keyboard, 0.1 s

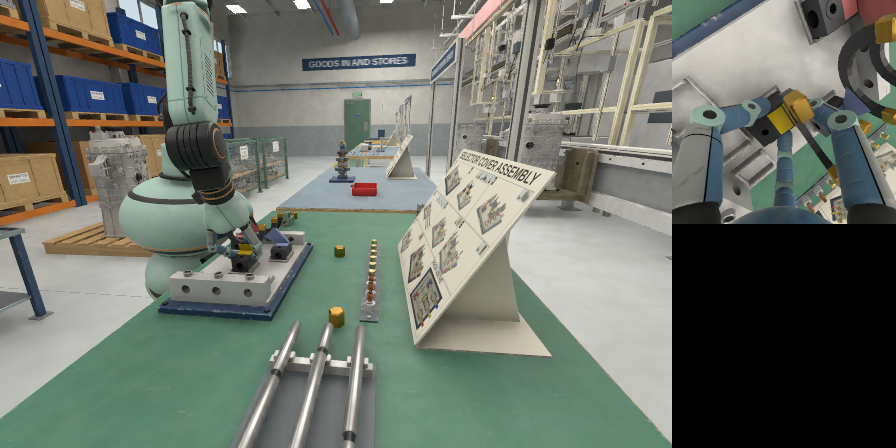R -204 254 639, 10 90 42, 90 -26 34, 31, tips 0 -24 145, 15 10 149, -24 15 146. Base. Camera 1120, 0 29 96, 100 2 0

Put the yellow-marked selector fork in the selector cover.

> s1 x15
